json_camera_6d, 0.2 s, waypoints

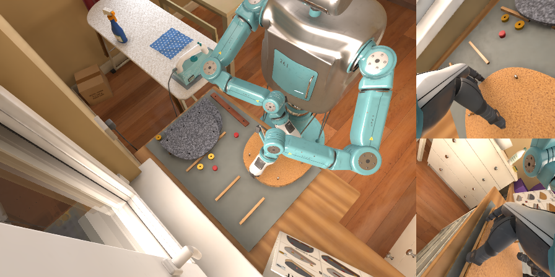R 332 24 1092, 2 55 84, 69 60 -41, 63, tips 17 -7 123, 15 97 126, 6 44 75. L 217 113 1038, 39 16 91, 62 -77 -13, 69, tips 15 12 123, 15 -101 125, 6 -44 75. Base. Camera 1043, -12 -46 -88
{"right": {"position": [0.332, 0.024, 1.092], "rotation": [0.724, -0.584, 0.367, 0.690, 0.599, -0.406], "gripper": 0.063, "thumb": [0.017, -0.007, 0.123], "index": [0.015, 0.097, 0.126], "middle": [0.006, 0.044, 0.075]}, "left": {"position": [0.217, 0.113, 1.038], "rotation": [-0.682, -0.613, 0.400, 0.621, -0.774, -0.127], "gripper": 0.069, "thumb": [0.015, 0.012, 0.123], "index": [0.015, -0.101, 0.125], "middle": [0.006, -0.044, 0.075]}, "base": [0.000, 0.000, 0.000]}

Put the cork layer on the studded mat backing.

{"right": {"position": [0.333, 0.024, 1.094], "rotation": [0.732, -0.574, 0.368, 0.681, 0.608, -0.408], "gripper": 0.061, "thumb": [0.015, -0.008, 0.122], "index": [0.012, 0.094, 0.126], "middle": [0.006, 0.043, 0.075]}, "left": {"position": [0.216, 0.118, 1.041], "rotation": [-0.682, -0.612, 0.401, 0.616, -0.776, -0.135], "gripper": 0.064, "thumb": [0.015, 0.012, 0.123], "index": [0.015, -0.089, 0.127], "middle": [0.006, -0.043, 0.075]}, "base": [0.000, 0.000, 0.000]}
